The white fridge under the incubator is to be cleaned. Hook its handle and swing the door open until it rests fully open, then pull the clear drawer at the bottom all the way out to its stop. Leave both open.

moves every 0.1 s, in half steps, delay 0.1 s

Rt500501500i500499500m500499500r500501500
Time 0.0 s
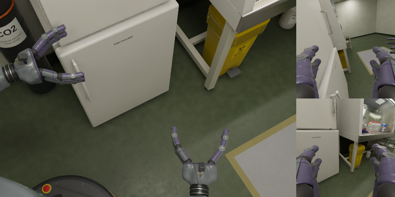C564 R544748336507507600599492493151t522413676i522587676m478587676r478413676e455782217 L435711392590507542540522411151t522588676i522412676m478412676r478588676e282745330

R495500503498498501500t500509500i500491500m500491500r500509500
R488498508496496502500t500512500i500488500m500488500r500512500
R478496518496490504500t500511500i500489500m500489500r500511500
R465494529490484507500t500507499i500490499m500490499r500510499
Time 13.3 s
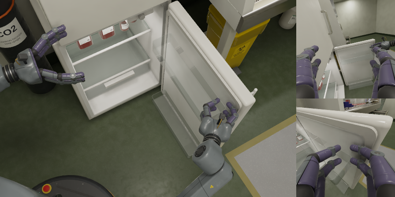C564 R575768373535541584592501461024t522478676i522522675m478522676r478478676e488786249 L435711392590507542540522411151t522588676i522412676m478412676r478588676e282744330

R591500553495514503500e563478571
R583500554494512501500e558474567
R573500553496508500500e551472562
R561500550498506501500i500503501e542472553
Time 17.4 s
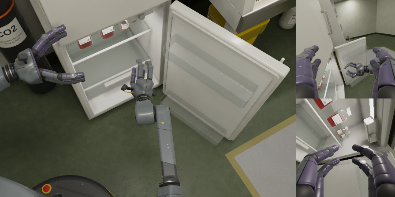C564 R485795433488520597528407523037t522472676i522529676m478528676r478472676e519767267 L435711392590507542540522411151t522588676i522412676m478412676r478588676e282744330

R430530548504476480500
R435530548504476482500
R433530549506476481500
R431532555508478480500
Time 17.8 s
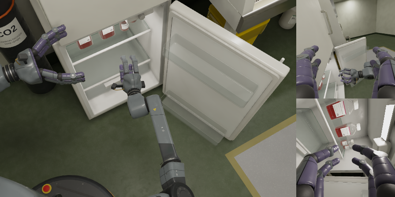C564 R469803443474518595510403522037t522472676i522529676m478528676r478472676e522757286 L435711392590507542540522411151t522588676i522412676m478412676r478588676e282744330

R429534560509478482500
R436532559511478486500
R448530553510482488500e453472589
R462522537507490492500e459486561
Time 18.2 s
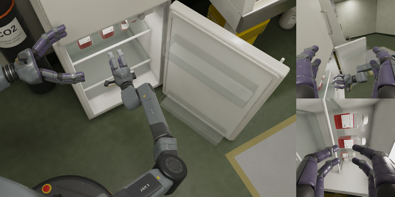C564 R455810455461514591496401513037t522472676i522529676m478528676r478472676e513751307 L435711392590507542540522411151t522588676i522412676m478412676r478588676e282744330

R478512522504496496500e471496532
R489506510502498499500e485500514
Re496500504
hold
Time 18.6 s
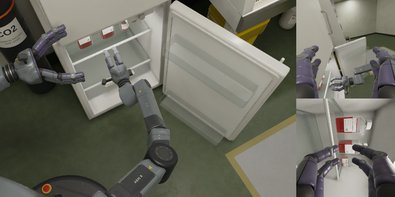C564 R452812458460512591495401511037t522472676i522529676m478528676r478472676e509751311 L435711392590507542540522411151t522588676i522412676m478412676r478588676e282744330

hold
hold
R501502502 L500504500
R501510502e500510500 L500510500e500510500
R500518500e501520497 L500516500e501520502
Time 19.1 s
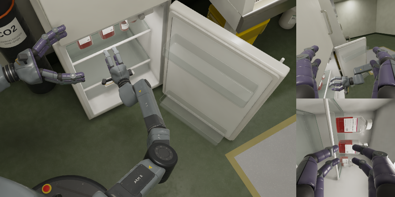C564 R452813459460512591495401511037t522472676i522529676m478528676r478472676e509752311 L434712392590507542540522411151t522588676i522412676m478412676r478588676e282745330

R499524498e503526496 L500522500e501526502
R502528499e502530499 L500528500e500530500
R500536500e500536500 L500536500e500536500
R500542500e500542500 L500542500e500542500
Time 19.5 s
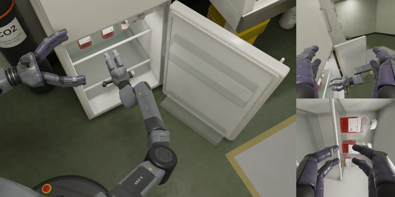C564 R452818458460512591495401511037t522472676i522529676m478528676r478472676e509756311 L434717392590507542540522411151t522588676i522412676m478412676r478588676e282750330

R500546500e498544501 L500548500e499544498
R500552500e494546501 L502552499e498544496
R500548500e494544501 L502548499e498542496
R500542500e498540501 L500542500e499540498
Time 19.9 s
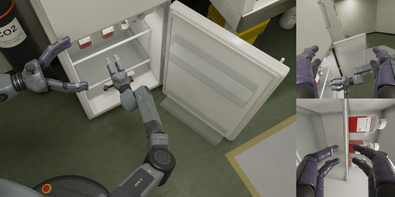C564 R452830459460512591495401511037t522472676i522529676m478528676r478472676e508768311 L435729392590507542540522411151t522588676i522412676m478412676r478588676e282761329

R500538500e502538499 L499538498e500538500
R499538498e502540499 L499538498e500540500
R500540500e502540499 L500540500e500540500
R500542500e500542500 L500542500e500542500
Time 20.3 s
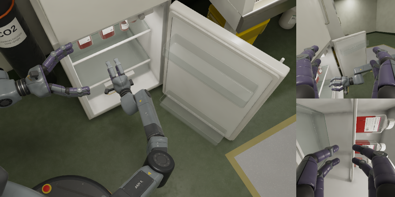C564 R452839458460512591495401511037t522472676i522529676m478528676r478472676e508777311 L435738392590507542540522411151t522588676i522412676m478412676r478588676e282770329

R500542500e500544500 L500542500e500542500
R500540500e502542499 L500540500e501542502
R502540499e502542499 L500540500e501542502
R500544500e500542500 L500544500e500542500
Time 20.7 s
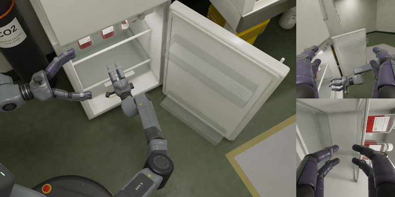C564 R452847459460512591495401511037t522472676i522529676m478528676r478472676e508784311 L435746392590507542540522411151t522588676i522412676m478412676r478588676e282777329

R500542500e500544500 L500542500e500544500
R500542500e500544500 L500544500e500544500
R502542499e500542500 L500540500e500544500
R500540500e500542500 L500540500e500542500
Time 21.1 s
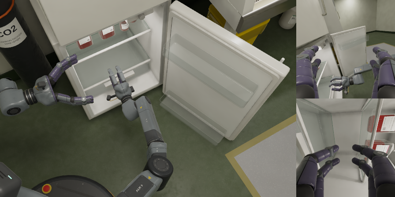C564 R452857458460512591495401511037t522472676i522529676m478528676r478472676e508793311 L435755392590507542540522411151t522588676i522412676m478412676r478588676e282786329

R498542501e498542501 L500542500e500542500
R500542500e500542500 L500542500e500542500
R500540500e502542499 L500540500e500542500
R500542500e500542500 L499542498e500542500
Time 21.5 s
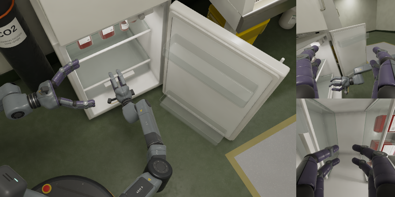C564 R452867459460512591495401511037t522472676i522529676m478528676r478472676e508805311 L435766392590507542540522411151t522588676i522412676m478412676r478588676e282798329

R499544498e500544500 L501544497e500542500
R500542500e502542499 L500542500e500542500
R500542500e500542500 L500542500e500544500
R500542500e500544500 L500544500e500544500
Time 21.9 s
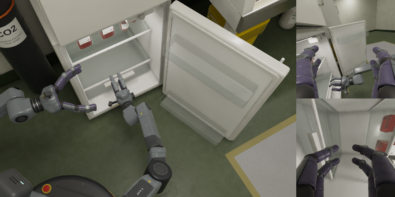C564 R452876459460512591495401511037t522472676i522529676m478528676r478472676e508814311 L434775392590507542540522411151t522588676i522412676m478412676r478588676e282807329

R500544500e500544500 L500544500e500544500
R500542500e500544500 L500542500e501544502
R500544500e500544500 L500542500e500544500
R500542500e500544500 L500542500e500544500
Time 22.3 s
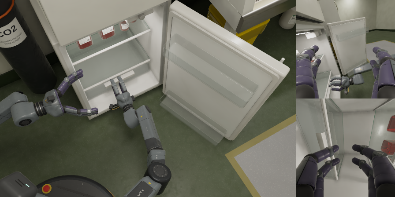C564 R452886459460512591495401511037t522472676i522529676m478528676r478472676e508824311 L435785392590507542540522411151t522588676i522412676m478412676r478588676e282817329

R500542500e500542500 L500542500e500542500
R500540500e500542500 L500542500e500542500
R500542500e500542500 L500542500e500542500
R500544500e500542500 L500542500e500542500
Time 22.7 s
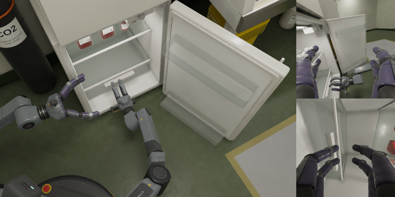C564 R452895459460512591495401511037t522472676i522529676m478528676r478472676e508833311 L435794392590507542540522411151t522588676i522412676m478412676r478588676e282826329

R500542500e500542500 L500542500e500542500
R500540500e502542499 L500540500e500542500
R502538499e504542498 L500538500e501542502
R502534499e505540497 L500534500e502542504
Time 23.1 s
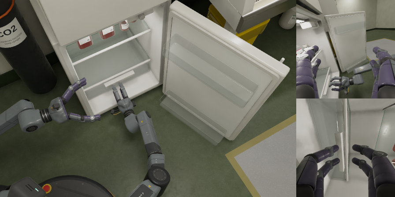C564 R452903459460512591495401511037t522472676i522529676m478528676r478472676e508840311 L434802392590507542540522411151t522588676i522412676m478412676r478588676e282833329

R500526500e505534497 L502526499e503538505
R498518501e502524499 L502520499e502526504
R500514500e500514500 L499514498e500514500
Re500506500
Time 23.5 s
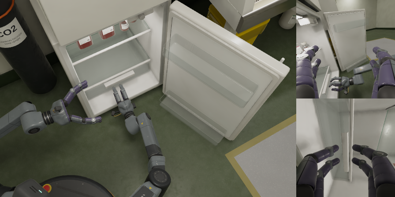C564 R452908459460512591495401511037t522472676i522529676m478528676r478472676e509848311 L435807392590507542540522411151t522588676i522412676m478412676r478588676e282841330

L500504500
hold
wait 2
R498502501
R496502506
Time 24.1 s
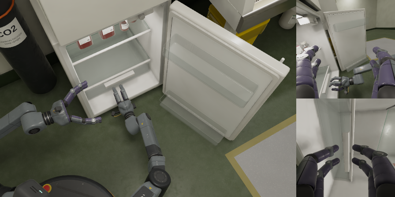C564 R452909458460512591495401511037t522472676i522529676m478528676r478472676e509848311 L435808392590507542540522411151t522588676i522412676m478412676r478588676e282842330

R492502511
R489502519500498500500
R488504524
R484504526
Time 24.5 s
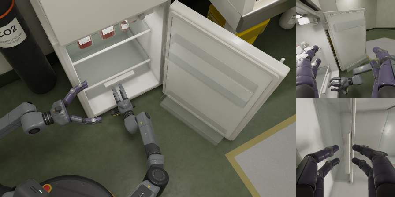C564 R450909462459512590495401511037t522472676i522529676m478528676r478472676e505847315 L435808392590507542540522411151t522588676i522412676m478412676r478588676e282842330

R483504524
R484502526e468488530
R487502527
R488500524
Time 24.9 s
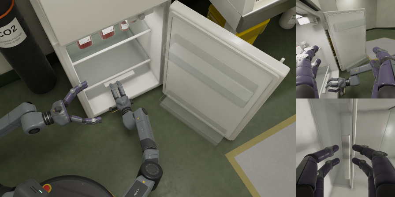C564 R446910467458512590495401511037t522472676i522529676m478528676r478472676e497845321 L435808392590507542540522411151t522588676i522412676m478412676r478588676e282842330

R489500519t500504500i500496500m500496500r500503500
R493502513t500505500m500495500r500504500
R495500507t500505500i500496500r500504500
Rt500505500i500496500m500495500r500504500
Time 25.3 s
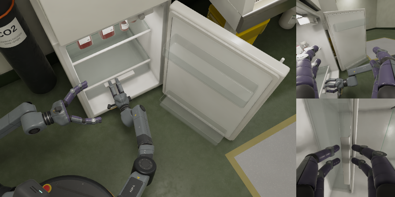C564 R445910471459512590495401511030t522476676i522525676m478525676r478475676e493845324 L435808392590507542540522411151t522588676i522412676m478412676r478588676e282842330

Rt500505500i500496500m500495500r500504500
R501500502t500505500i500496500m500495500r500504500
Rt500502500i500496500m500495500r500504500
R500500500t500500499i500499501m500501500r500504501
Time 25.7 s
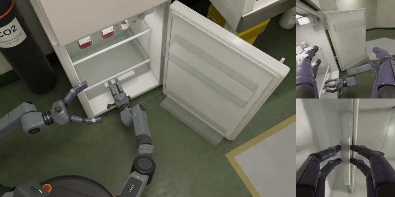C564 R444910471459512590495401511022t522481676i522522676m478521676r478479676e493844324 L435808392590507542540522411151t522588676i522412676m478412676r478588676e282842330

Rt500502499i500499500m500498499r500501500
Rt500513495i500484494m500483493r500515494
Rt500523490i500469485m500467485r500529485
Rt500529485i500460477m500459477r500539478
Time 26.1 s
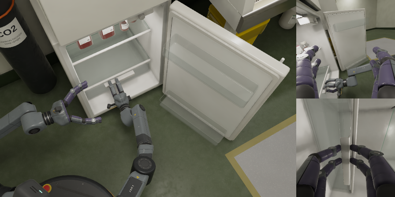C564 R444910471459512590495401511018t522482676i522520676m478519675r478481675e492845324 L435808392590507542540522411151t522588676i522412676m478412676r478588676e282842330

Ri500462479m500460478r500538479
Rm500461479
R504502491t500528486
R509502482
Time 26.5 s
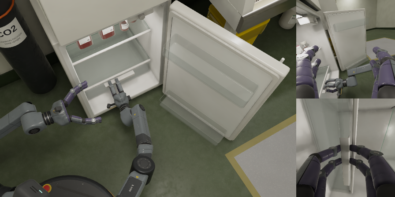C564 R444910472459512590495401510016t522483675i522518674m478518675r478481675e492845325 L435808392590507542540522411151t522588676i522412676m478412676r478588676e282842330

R518502469
R526502453
R534500438
R540500428
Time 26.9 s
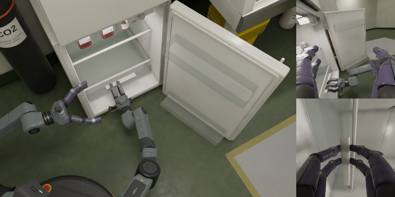C564 R448910464459512591495401510016t522483675i522518674m478518675r478481675e504847316 L435808392590507542540522411151t522588676i522412676m478412676r478588676e282842330

R544500422
R544500422
R544500422
R544500422
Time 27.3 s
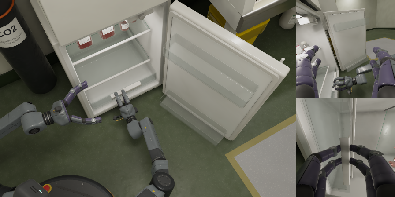C564 R457910449459512591495401511016t522483675i522518674m478518675r478481675e518848301 L435808392590507542540522411151t522588676i522412676m478412676r478588676e282842330

R542500423
R540500428
R533500441
R527500455
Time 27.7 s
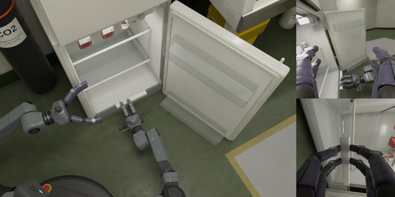C564 R465910434459512591495401511016t522483675i522518674m478518675r478481675e527846289 L435808392590507542540522411151t522588676i522412676m478412676r478588676e282842330

R518500469
R513500478
R510500484
R509500487
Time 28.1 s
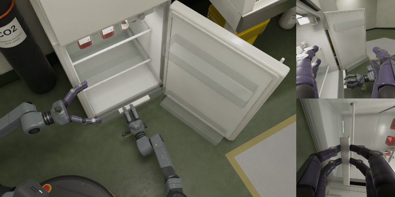C564 R469910428459511591495401510016t522483675i522518674m478518675r478481675e529845285 L435808392590507542540522411151t522588676i522412676m478412676r478588676e282842330

hold
hold
R508500489t500521490i500472487m500471486r500530485
R507500487t500507497i500490496m500489496r500511496
R509500487t500499500i500501500m500501500r500499500
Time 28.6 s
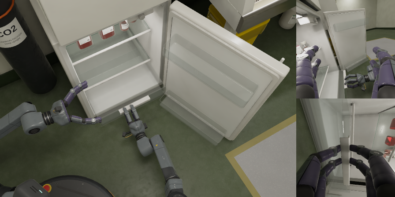C564 R469910428459511591495401510017t522483675i522518675m478518675r478481675e530845285 L435808392590507542540522411151t522588676i522412676m478412676r478588676e282842330

R509500487t500498500i500502500m500502500r500498500
R509500487499498498500t500498500i500503500m500503500r500498500
R506500490t500498499i500503499m500503499r500497499
R504500491t500487499i500512500m500512500r500488500
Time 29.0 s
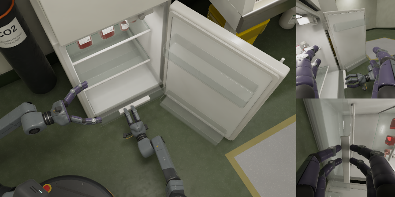C564 R470910426459512590494401511024t522479676i522522675m478522675r478479675e531844283 L435808392590507542540522411151t522588676i522412676m478412676r478588676e282842330

R507500487t500486500i500513501m500513501r500487501 L500500500
R512498479 L500500500
R517492467
R523480457m500502500r500498500
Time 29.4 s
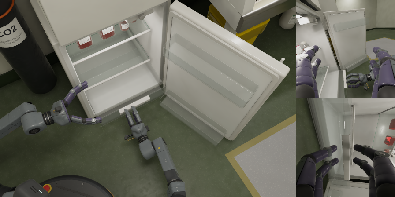C564 R472910422458512590494401511049t522466676i522534676m478534676r478466676e533842279 L435808392590507542540522411151t522588676i522412676m478412676r478588676e282842330

R526470453
R522456460
R517444471
R511444481
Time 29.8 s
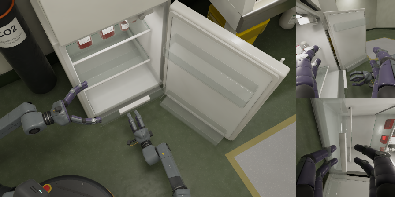C564 R477902413459513590494401511051t522465676i522535676m478535676r478465676e539835270 L435808392590507542540522411151t522588676i522412676m478412676r478588676e282842330

R505454488
R504468494
R503480496
hold
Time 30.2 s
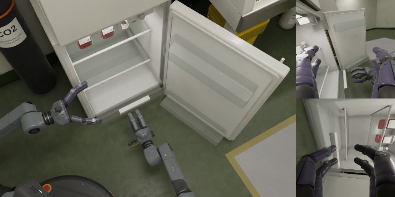C564 R479894411459512590494401511051t522465676i522535676m478535676r478465676e541831267 L435808392590507542540522411151t522588676i522412676m478412676r478588676e282842330

hold
hold
hold
hold
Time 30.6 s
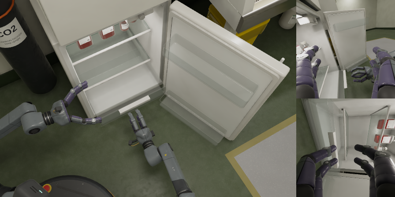C564 R479893410458512590494401511051t522465676i522535676m478535676r478465676e542830266 L435808392590507542540522411151t522588676i522412676m478412676r478588676e282842330

hold
hold
hold
hold
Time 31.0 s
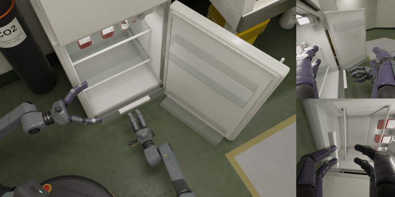C564 R479893410458512590494401511051t522465676i522535676m478535676r478465676e542830266 L435808392590507542540522411151t522588676i522412676m478412676r478588676e282842330

hold
hold
hold
hold
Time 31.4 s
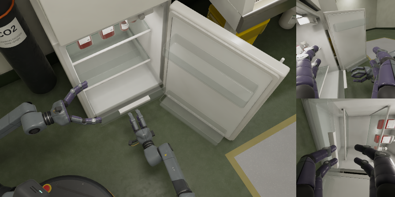C564 R479893410458512590494401511051t522465676i522535676m478535676r478465676e542830266 L435808392590507542540522411151t522588676i522412676m478412676r478588676e282842330

done
